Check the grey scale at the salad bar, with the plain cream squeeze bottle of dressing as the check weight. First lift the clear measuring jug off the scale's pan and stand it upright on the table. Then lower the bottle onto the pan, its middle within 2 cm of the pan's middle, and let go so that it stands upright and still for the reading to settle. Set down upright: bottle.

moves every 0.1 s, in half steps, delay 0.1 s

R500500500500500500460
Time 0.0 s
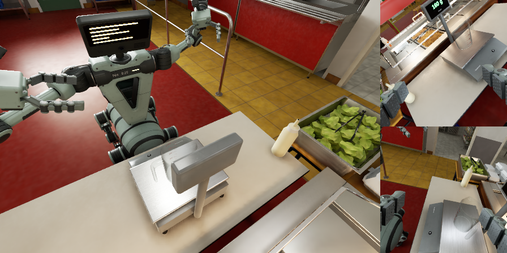C546 R431575351580536547551499414116e340619354 L519581454506545411402522504116e513617565

R504504500500504502460
R510512499500512504460
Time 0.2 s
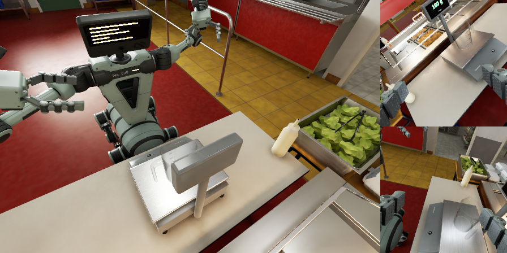C546 R432575351581537546550499413116e340619354 L519581454506545411402522504116e513617565

R518522496503522506500
R522530496503528508460
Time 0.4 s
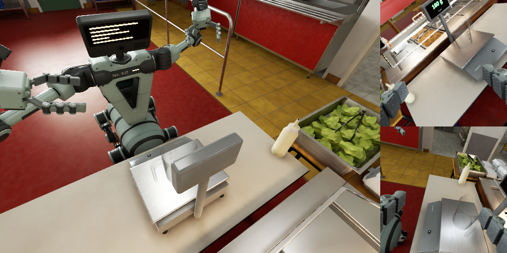C546 R434577350583538540543501410105e337619355 L519581454506545411402522504116e513617565

R526534496503532510460
R528536496503534510460
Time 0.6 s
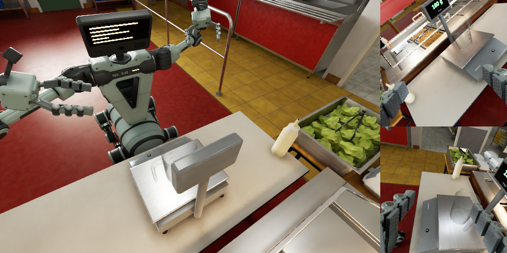C546 R437581350586541530532503405078e333620357 L519581454506545411402522504116e513617565

R528536496503534510460
R526536496503534510462
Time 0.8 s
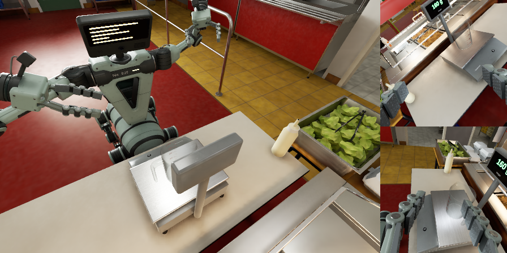C546 R439584350587543522522505403056e332619358 L519581454506545411402522504116e513617565

R526534496503534510500
R526534496503534510500
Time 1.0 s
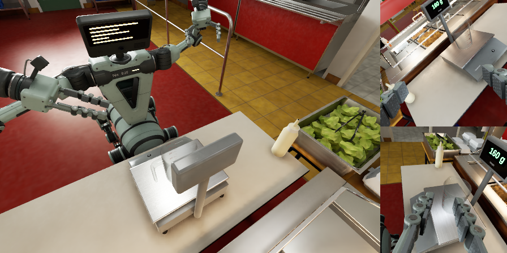C546 R442588349588547511509506401027e330619359 L519581454506545411402522504116e513617565

R526536496503534510500
R526536496503534510500
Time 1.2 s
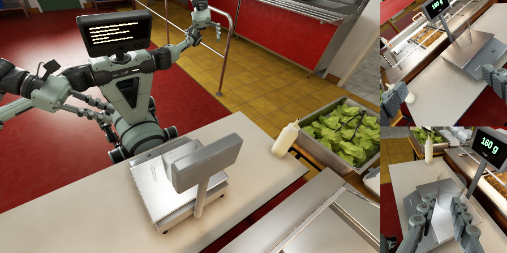C546 R445592349587550500495508400025e329618360 L519581454506545411402522504116e513617565

R526534496503534510500
R526534496503534512500
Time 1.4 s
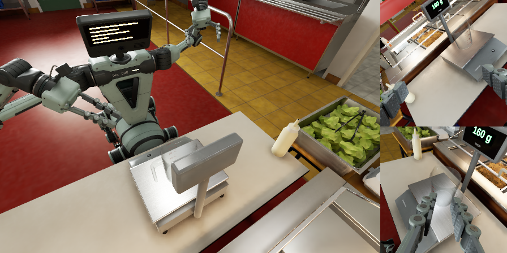C546 R448596348584553489482508402025e330617359 L519581454506545411402522504116e513617565

R526536496503534512500
R526536496503532510500
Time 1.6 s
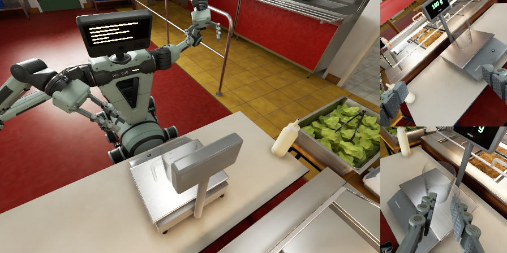C546 R451600347579557479469508405025e332615358 L519581454506545411402522504116e513617565

R526534496501532510500
R526534496503534510500
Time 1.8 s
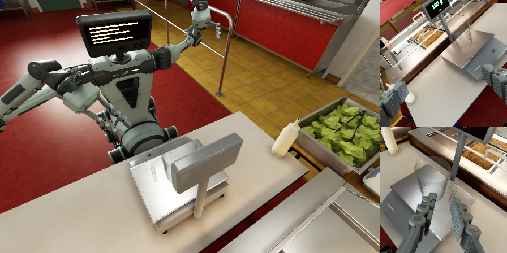C546 R454604347574560470457508410025e337614355 L519581454506545411402522504116e513617565

R526534498503534510500
R524536498503534510500
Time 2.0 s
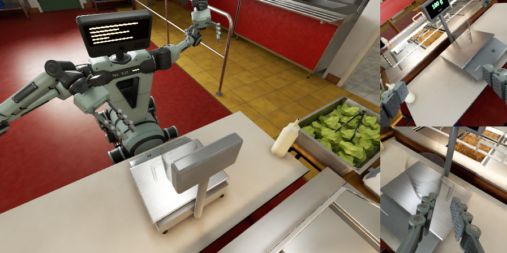C546 R456608346567563462446507416025e342612353 L519581454506545411402522504116e513617565

R524536496503534510500e567476482
R526536496503534512500
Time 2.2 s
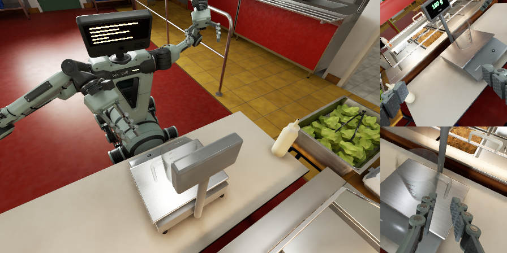C546 R460613346557567452433505426025e353609349 L519581454506545411402522504116e513617565

R524532498503534510500
R522530498501530508500
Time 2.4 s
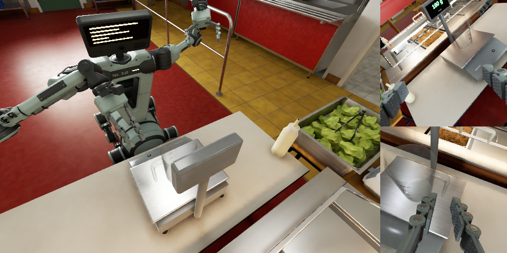C546 R463616346548570446423503436025e361607347 L519581454506545411402522504116e513617565

R518524498501524508500
R512518499501518506500
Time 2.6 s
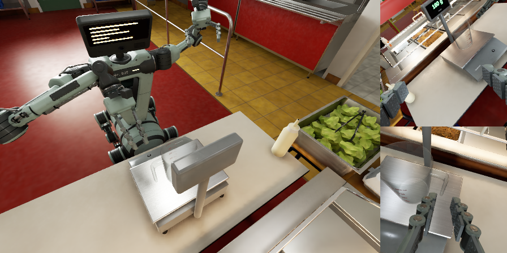C546 R465619345540571442417501444025e368606347 L519581454506545411402522504116e513617565

R506510499500510504500
hold
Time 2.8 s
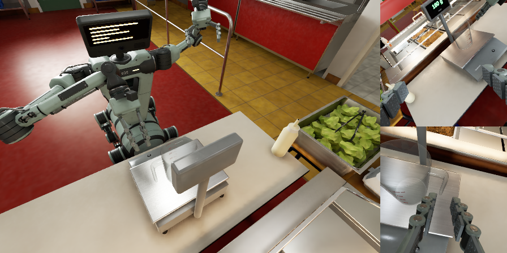C546 R465620345537572441415500447025e370605347 L519581454506545411402522504116e513617565

hold
R502502498
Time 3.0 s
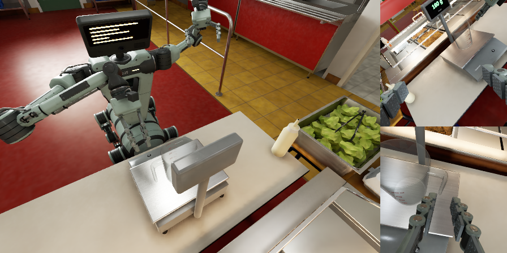C546 R465620345536572441415499448025e371605347 L519581454506545411402522504116e513617565

R511516485
R519532470
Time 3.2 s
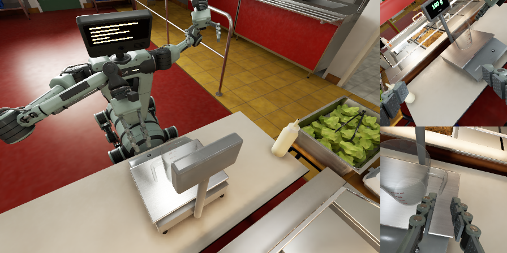C546 R466622344536572441415500447025e371606346 L519581454506545411402522504116e513617565

R526546458
R530554451
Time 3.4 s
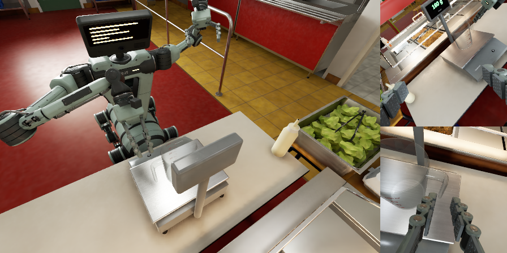C546 R469627339536572441415499448025e372609346 L519581454506545411402522504116e513617565

R530554453
R525548460500500498474
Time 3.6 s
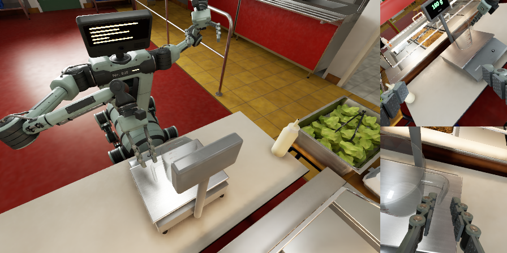C546 R472631335536572441415499448025e372611346 L519581454506545411402522504116e513617565

R519536470
R512524481
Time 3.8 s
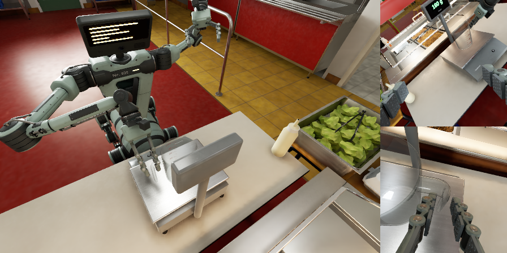C546 R475637330536572441415500448025e373615346 L519581454506545411402522504116e513617565

R507512489
R502504496
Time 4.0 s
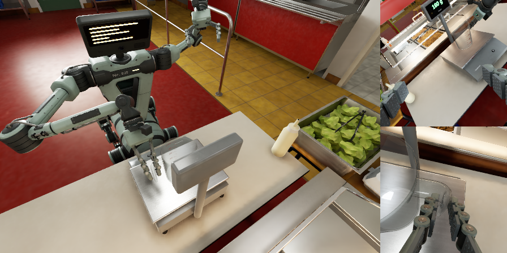C546 R476639329537572441415500448010e373616346 L519581454506545411402522504116e513617565

hold
hold
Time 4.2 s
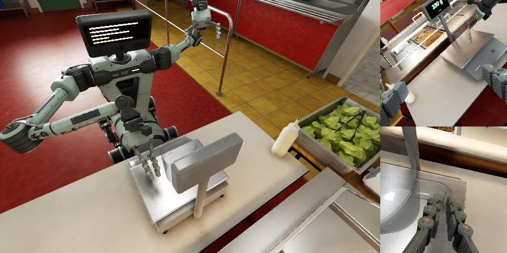C546 R476638329537572441415501448009e373616346 L519581454506545411402522504116e513617565

R496480498
R487458493
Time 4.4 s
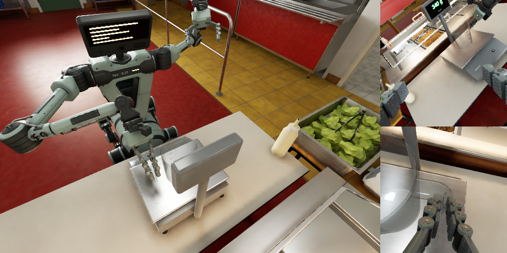C546 R476638329537572441415501448009e373616346 L519581454506545411402522504116e513617565

R464450479500496500500e460476504
R435460464e428484508
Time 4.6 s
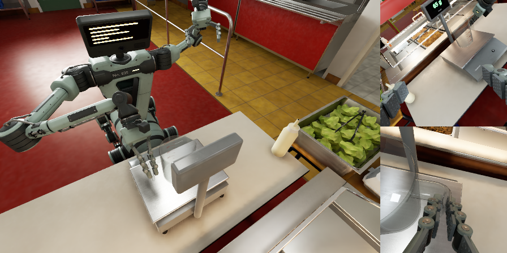C546 R474633328536572441415500447008e373614346 L519581454506545411402522504116e513617565

R418476455502496496500
R413492451502494498500
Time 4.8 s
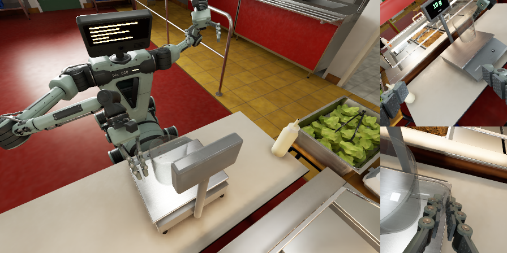C546 R463629322539572442416501445008e359613347 L519581454506545411402522504116e513618565

R411500448
R409502450500496498500
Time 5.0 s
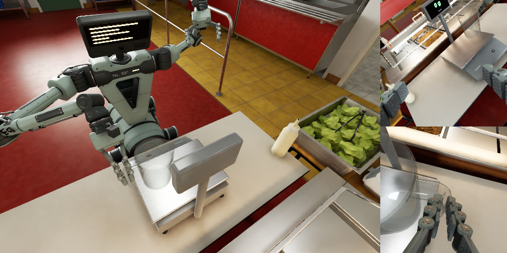C546 R456629318540572443418501443008e354614349 L519581454506545411402522504116e513617565

R409500450500494498500
R409500450502496498500
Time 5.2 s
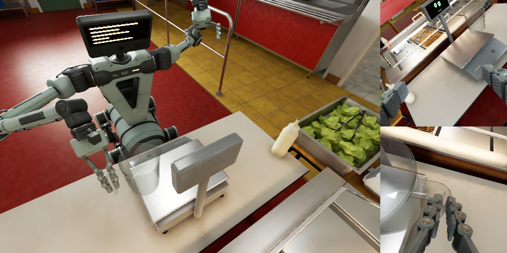C546 R445629312541572444419501442008e343615352 L519581454506545411402522504116e513617565

R409502450502498498500e425502543
R411506450500496500500e430502544
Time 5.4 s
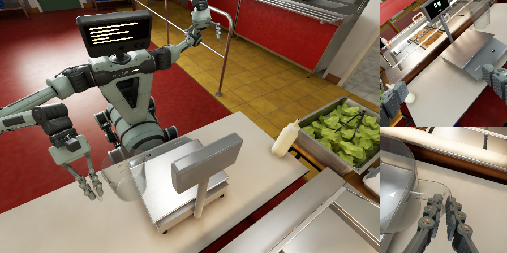C546 R433630305543572445420502440008e330617359 L519581454506545411402522504116e513617565

R416520453500496500500e436504546
R422540457502496498500
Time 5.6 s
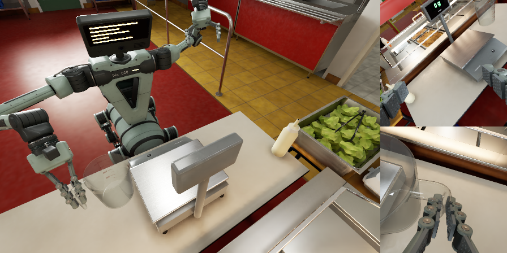C546 R423632300544572446421502439008e323617364 L519581454506545411402522504116e513617565

R441564467
R462586479
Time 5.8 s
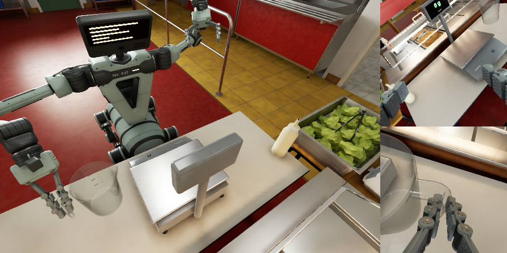C546 R417636297545572447422503438008e320617367 L519581454506545411402522504116e513617565

R479592490
R490584495
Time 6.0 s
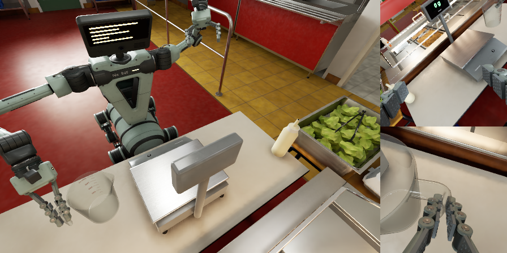C546 R414649295545572447422503438008e315620371 L519581454506545411402522504116e513617565

R494562499
R496540500
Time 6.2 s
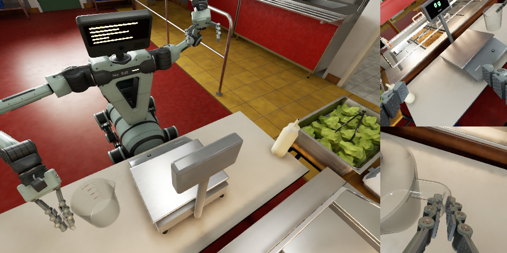C546 R413656294545572447422503438008e314621372 L519581454506545411402522504116e513617565

R498518500
R500504500
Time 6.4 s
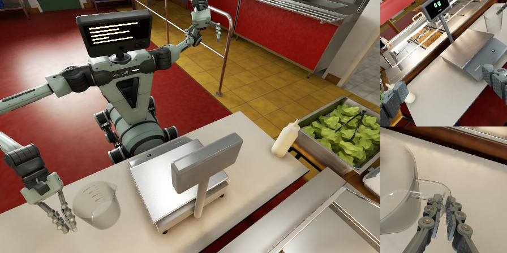C546 R413659294545572447422503438008e314621372 L519581454506545411402522504116e513617565

hold
hold
hold
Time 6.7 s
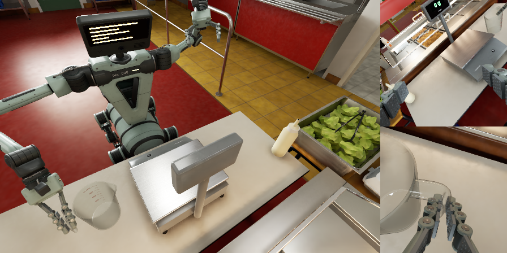C546 R413659294545572447422503438008e314621372 L519581454506545411402522504116e513617565

hold
R500510500
R500522500
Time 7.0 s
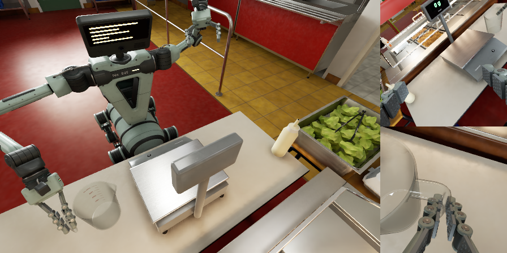C546 R413659294545572447422503438008e314621372 L519581454506545411402522504116e513617565

R500524500
R500520502
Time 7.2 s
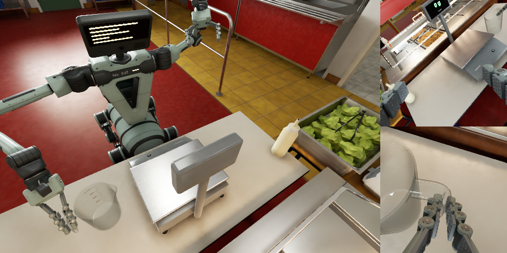C546 R413662294545572447422503438008e314622372 L519581454506545411402522504116e513617565

R500516502
R500512500500498500517
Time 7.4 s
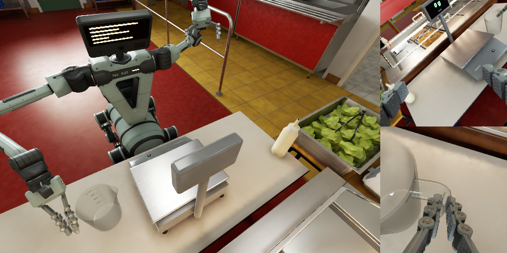C546 R413663294545572447422503438008e314622372 L519581454506545411402522504116e513617565

R500508500
hold
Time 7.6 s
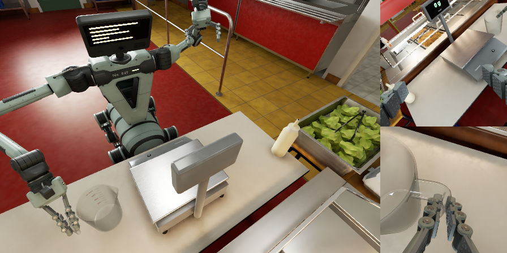C546 R413665294545572447422503437008e314622373 L519581454506545411402522504116e513617565

hold
hold
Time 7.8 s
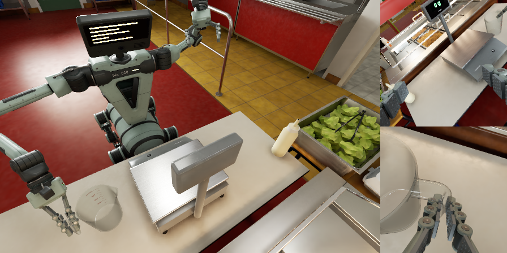C546 R413665294546572447422503437009e314622373 L519581454506545411402522504116e513617565

hold
hold
